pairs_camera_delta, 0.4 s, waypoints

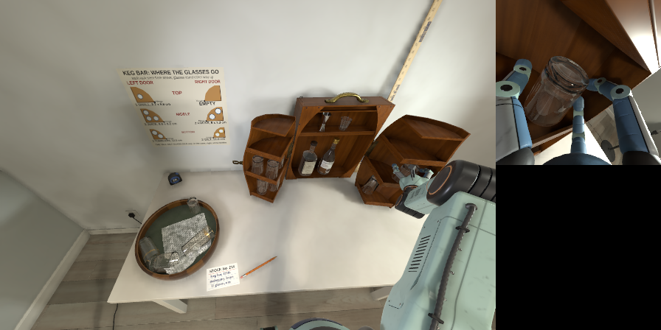R 770 38 763, 67 -44 60, 74 41 -53, 67, tips 0 -82 145, 18 11 147, -18 11 146. Base. Head -3 43. Camera 784, 0 -73 -68

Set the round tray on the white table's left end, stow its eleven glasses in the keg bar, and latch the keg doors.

position x=-96 y=+60 z=-59 rotation rx=-5.5 ry=-0.3 rz=-3.3 grip=+1 thumb thumb_x=+0 thumb_y=-1 thumb_z=+0 index index_x=+0 index_y=+0 index_z=+0 middle middle_x=+0 middle_y=+0 middle_z=+0 | base forward=+0 left=+0 turn_left=+0.0
